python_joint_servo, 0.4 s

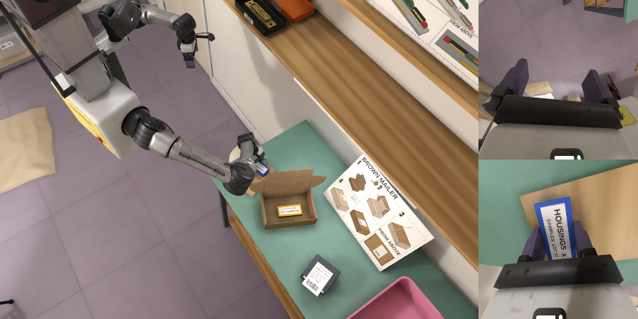R joints 47 69 -85 104 -135 78 138, 386 -488 31, 0 -42 -91, -100 -1 0, 49. L joints 92 13 -73 102 -85 103 39, 445 -32 416, 1 -6 -100, -77 -63 3, 94. Torso joints 433. Base. Camera -250 -980 1594, 34 33 -88, 67 -74 -2
right.servo_j([0.821, 1.209, -1.490, 1.815, -2.352, 1.354, 2.403])
right.gripper.move(0.049)
left.servo_j([1.609, 0.229, -1.280, 1.778, -1.483, 1.790, 0.681])
left.gripper.move(0.094)
torso.move(0.433)
base.move(0.000, 0.000, 0.000)

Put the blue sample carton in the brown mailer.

right.servo_j([0.843, 1.249, -1.473, 1.869, -2.329, 1.382, 2.379])
right.gripper.move(0.036)
left.servo_j([1.605, 0.264, -1.284, 1.816, -1.504, 1.760, 0.664])
